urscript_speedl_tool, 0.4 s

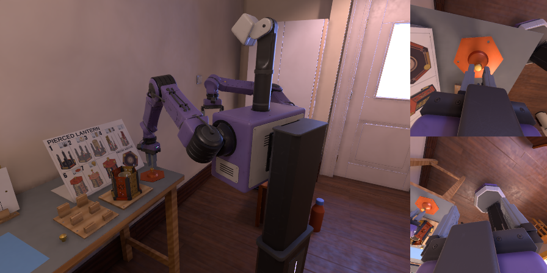R 43 340 1243, 0 100 0, 98 0 20, 94. L -277 538 1083, 1 100 0, 87 -1 -50, 21. Base. Camera 607, 0 33 94, 100 -1 0

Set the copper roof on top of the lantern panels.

speedl(in_tool([0.000, 0.000, 0.000, 0.00, 0.00, 0.00]), a=5) # right
rq_move(0) # right
speedl(in_tool([0.000, 0.001, 0.001, 0.00, 0.00, 0.00]), a=5) # left
rq_move(199) # left
set_base([0.000, 0.000, 0.000])
